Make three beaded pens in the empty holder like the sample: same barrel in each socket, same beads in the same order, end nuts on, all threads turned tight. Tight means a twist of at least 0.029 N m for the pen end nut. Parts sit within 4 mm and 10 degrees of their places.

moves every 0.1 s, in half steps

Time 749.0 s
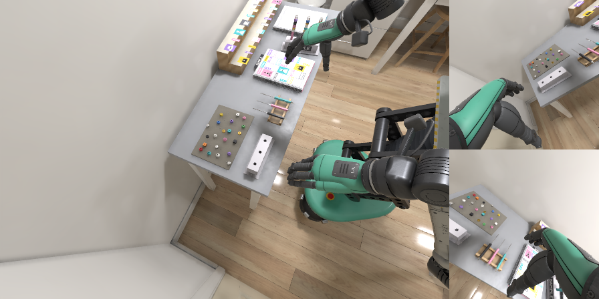C566 R556623370501600500408500539096t515488623i521606624m504606625r487607622l472604602e627594429 L549623279501600500592499462096t515512623i521394624m504394625r487393622l472396602e618630228

hold
R500506500e498532492 L500506500
R500522500e496582479 L500520500e499522502
R500538500e494622466 L500536500e498538503
R499540502e494626459 L497538501e495544504
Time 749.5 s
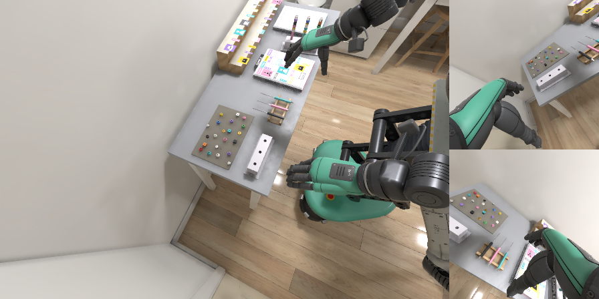C566 R556628370501600500408501539096t515488623i521606624m504606625r487607622l472604602e626608425 L549629279501600500593499462096t515512623i521394624m504394625r487393622l472396602e618634228

R499528502e496608456 L500528500e495534504
R500508500e500576456 Le496516502
Re501536470
hold
hold
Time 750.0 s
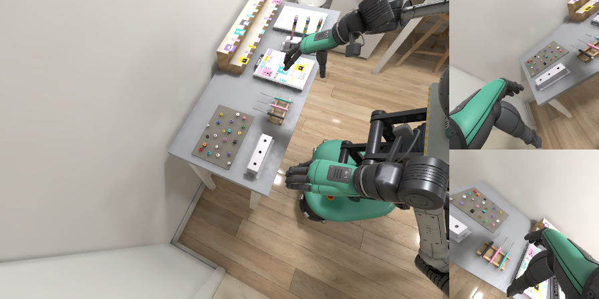C566 R556630370501600500408501539096t515488623i521606624m504606625r487607622l472604602e626624417 L549631279501600500593499462096t515512623i521394624m504394625r487393622l472396602e617639229

hold
hold
B505505504
B513512510
B522521516
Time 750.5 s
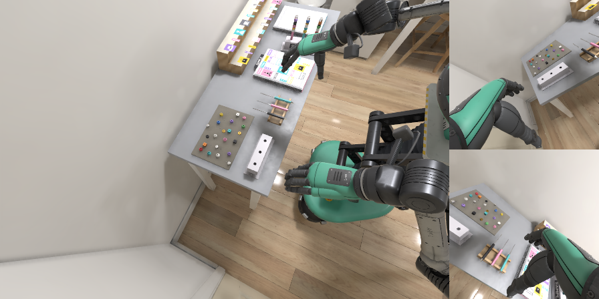C566 R553630368500600500407500537096t515488623i521606624m504606625r487607622l472604602e622624416 L547630276500600500593500464096t515512623i521394624m504394625r487393622l472396602e616639227

B529529521
B535535526
B539538529
B540539530
B539539529
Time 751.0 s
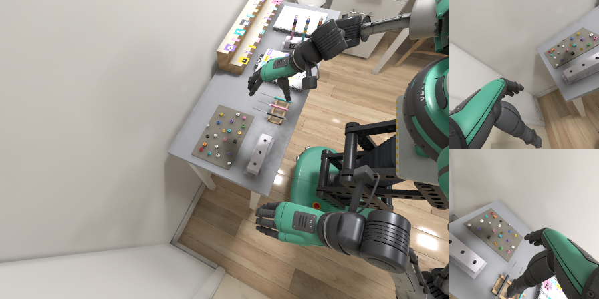C566 R524631346501600501404501528096t515488623i521606624m504606625r487607622l472604602e592624402 L527631254501600500596499473096t515512623i521394624m504394625r487393622l472396602e602639213

B536536527
B532531524
B525525519
B517517513
B508508506
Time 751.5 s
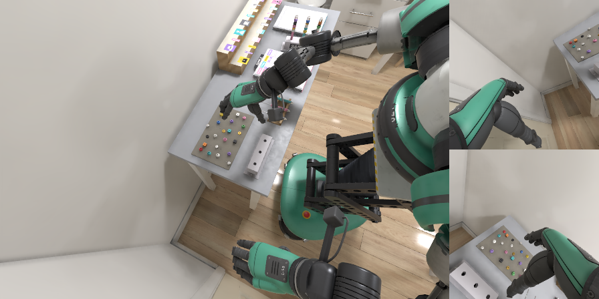C566 R505631328501600501402501521096t515488623i521606624m504606625r487607622l472604602e567624388 L515631236501600501598499479096t515512623i521394624m504394625r487393622l472396602e592639201

hold
hold
hold
L498500499
hold
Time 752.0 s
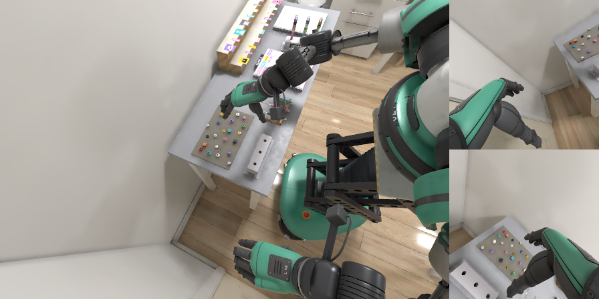C566 R506631329501600501402501521096t515488623i521606624m504606625r487607622l472604602e566624387 L516631237501600500598499479096t515512623i521394624m504394625r487393622l472396602e592639200

hold
hold
hold
hold
Ri498500500m500487500r500495501
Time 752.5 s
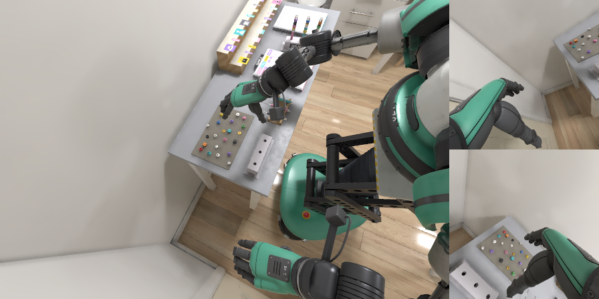C566 R506631329501600501402501521096t515488623i521606624m504606625r487607622l472604602e566624387 L516631237501600500598499479096t515512623i521394624m504394625r487393622l472396602e592639200

Ri496500500m500461491r500472499l501485506
Ri495500500m501443468r501440477l505454502
Rm502452453r502440452l507436478
Ri498500500m502476459r504464447l506451454
Rm501494478l504479458
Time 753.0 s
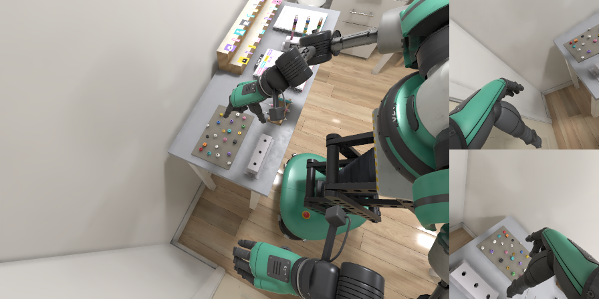C566 R506631329501600501402501521072t515488623i516604624m506544578r490539573l478537574e566624387 L516631237501600500598499479096t515512623i521394624m504394625r487393622l472396602e592639200

Rr500500487l501499476
Rr500501497l501501495
R501502503500498500500t500504501i499496501l501501497
R507506509498494496500t500510501i499490501m500500499
R511512516497488493500t500511501i500489501
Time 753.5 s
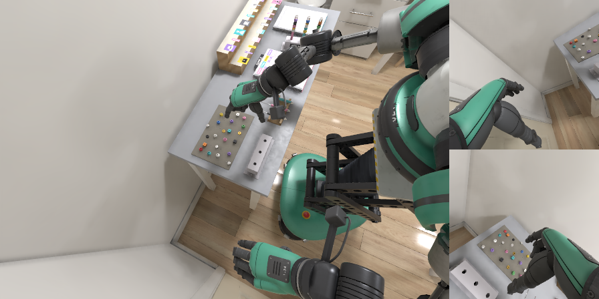C566 R506631329502600500402502519062t515494624i515598625m506544575r490541566l479539560e567625388 L516631237501600500598499479096t515512623i521394624m504394625r487393622l472396602e592639200

R518518525494480490500t500513500i500487500l500500499
R521524531493476489500t500512500i500487500
R523528535492472486500t500513500i500487500
R525530536492470486500t500514500i500487500
R526530539492470486500t500513500i500488500
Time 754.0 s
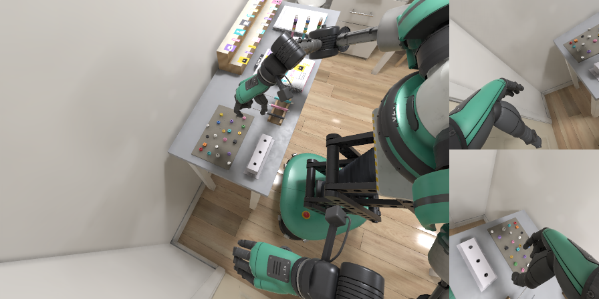C566 R512638337514599495401513495033t515514624i515578625m506544574r490541566l479539560e575628397 L516631237501600500598499479096t515512623i521394624m504394625r487393622l472396602e592639200

R526530539490470485500t500510500i500488500
R526530539491470483500t500509500i500488500
R526530539491470483500t500508500i500493500
R527530537493470484500t500509500i500495500
R525532536492470486500t500501499i500496499r500500499
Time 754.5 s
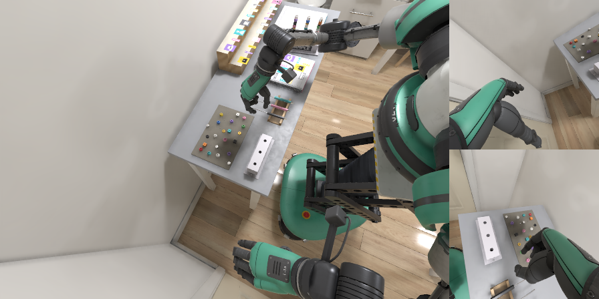C566 R520646347529596494409525468013t515527624i515566625m506544574r490541566l479539560e586630406 L516631237501600500598499479096t515512623i521394624m504394625r487393622l472396602e592639200

R525532536490470485500t501512497i502484496m500500498r500500498l500500498
R524530538491470483500t500502500i500499500m500500501r500499500l501500500
R527530537491468483500t500511498i501492498m500500499r500500499l500500499
R527532537493468484500t499495501i499507502m500500501r500500501l500500501
R527532537493470484500t499497501
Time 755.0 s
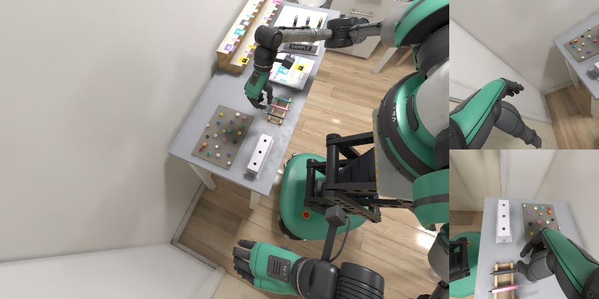C566 R527654356543590497425534442004t515533623i516559624m506544574r490540566l478539559e592630410 L516631237501600500598499479096t515512623i521394624m504394625r487393622l472396602e592639200

R525532536492470486500
R525532536490470485500t500499501
R525532536493470484500
R525532533493472484500
R522534529494474487500
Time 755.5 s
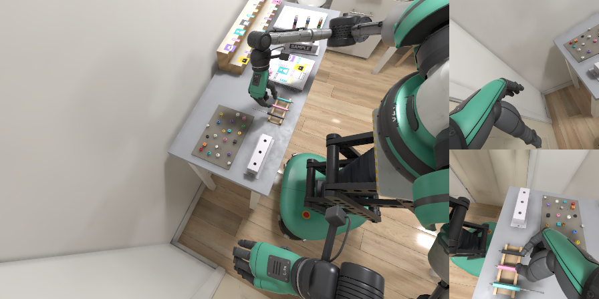C566 R534662365555583503448537423009t515530624i516563625m506544574r490540566l478539560e595630412 L516631237501600500598499479096t515512623i521394624m504394625r487393622l472396602e592639200

R517538522494480490500
R511540516497486493500
R505540508
R502534501
hold
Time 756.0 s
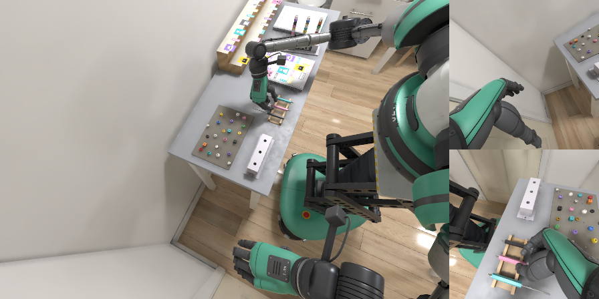C566 R537671368558581506456537418009t515530624i516563625m506544574r490540566l478539560e596632411 L516631237501600500598499479096t515512623i521394624m504394625r487393622l472396602e592639200

R500504500
hold
R500500500
R503502499
R511508502497498501500
R517514503495498501500
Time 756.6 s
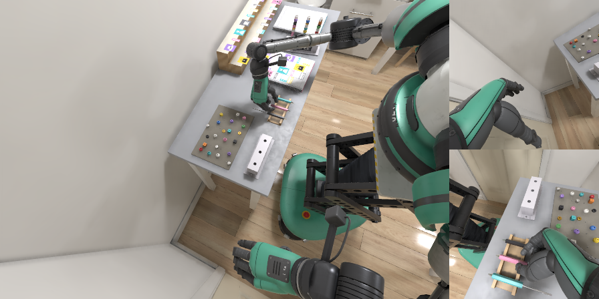C566 R538673368558582505456536418009t515530624i516563625m506544574r490540566l478539560e597632411 L515631237501600500598499479096t515512623i521394624m504394625r487393622l472396602e592639200

R520520502495498501500
R520520502t500505500i500497500
R515518502499500502500t500506500i500496500
R511514502t500506500i500496500
Rt500505500i500496500
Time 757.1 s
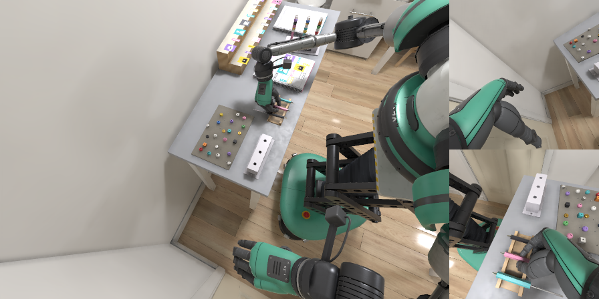C566 R542677369556582504456534417001t515535625i516559625m506544574r490540566l478539560e602633412 L516631237501600500598499479096t515512623i521394624m504394625r487393622l472396602e592639200

Rt500505500i500496500
Rt500501500i500498500
Rt501505498i501496498m500500499r500500499l501500499
Rt501508497i501493497m500500497r500500497l501500497
Ri501494498
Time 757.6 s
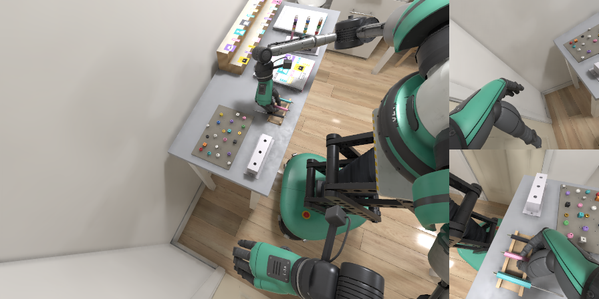C566 R542677369557582504456534417000t515537624i516558625m506544572r490540564l479539558e602633413 L516631237501600500598499479096t515512623i521394624m504394625r487393622l472396602e592639200

Rt501508497i501493498m500500497r500500497
R500500500m500500497r500500497l501500497
Rt500508498m500500497
R500490500i501492498m500500497r500500497
R500474500t501509498m500500497r500500497l500500498
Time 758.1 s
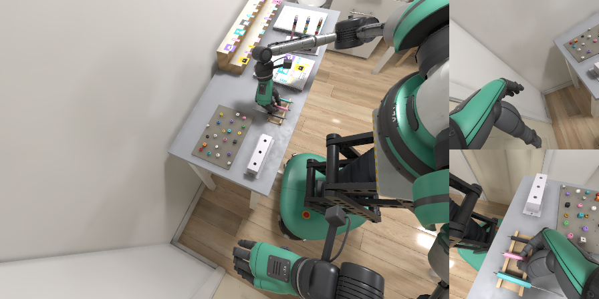C566 R542676369557582504456534417000t515537624i516558625m506544568r490540560l479539555e602633413 L516631237501600500598499479096t515512623i521394624m504394625r487393622l472396602e592639200

R500460496501498503500i501491497m500500497l500501498
R498452487502496508500m500500497r500501497
R494456475503496518500
R491466464504494528500m500500497l500501499
R489476456506494534500
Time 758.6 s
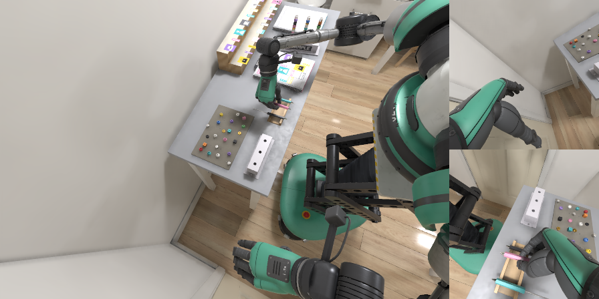C566 R540666363543590508455530416000t515537625i516557625m506544564r490541557l479541552e602631414 L516631237501600500598499479096t515512623i521394624m504394625r487393622l472396602e592639200

R488480453507492535500m500501498r500501499l500501499
R488482453506492536500
R488482453506492536500
R491482453506492536500r499501499l500501499
R489480452508492537500
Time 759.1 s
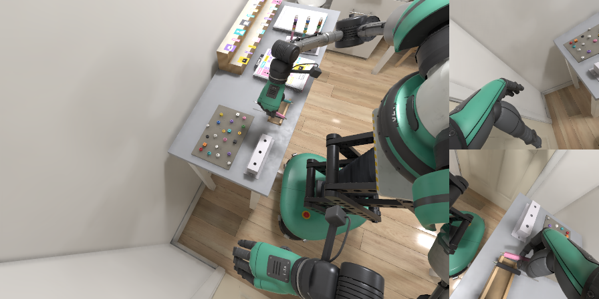C566 R535662352512598517453521414000t515537625i516557625m506545563r490542556l478542551e603632413 L516631237501600500598499479096t515512623i521394624m504394625r487393622l472396602e592639200

R488482453508492537500
R488482453506492536500
R488484453506492536500
R488484453505492538500
R490484454507490539500
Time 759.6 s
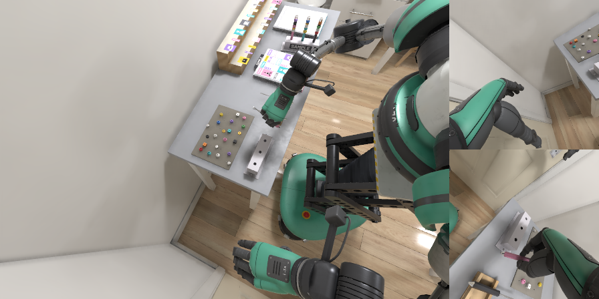C566 R530658340479595523454511412000t515537625i516557625m506545563r490542556l478542551e602635411 L516631237501600500598499479096t515512623i521394624m504394625r487393622l472396602e592639200

R490484454508490537500
R488486453506492536500
R486486452506492536500
R487490451506492536500
R487492448508492537500
